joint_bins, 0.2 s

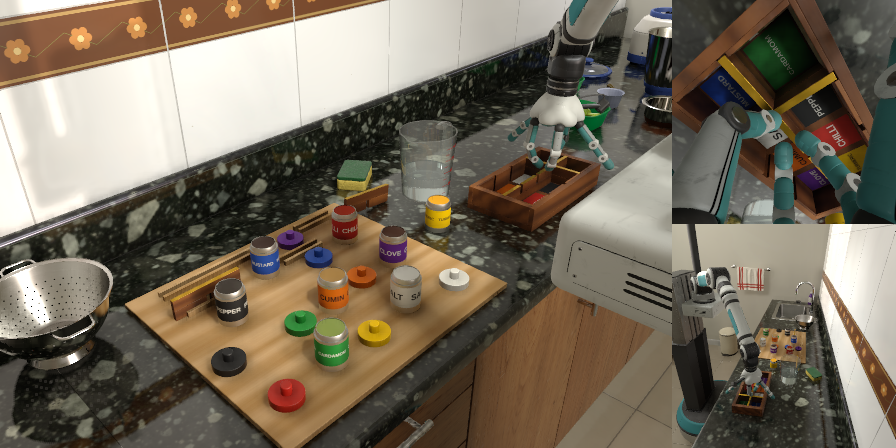R joints 48 66 67 3 48 -140, 504 -479 915, 1 4 -100, 0 100 4, 21, tips 0 -18 146, 113 -37 129, 11 15 146, -11 15 147, -112 -36 129. Torso joints 842. Base. Camera -30 664 1463, 63 -60 -50, -70 -71 -3

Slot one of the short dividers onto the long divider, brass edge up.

128 126 130 128 128 128 39 128 128 128 128 128 128 128 128 128 128 128 128 128 128 128 128 128 128 128
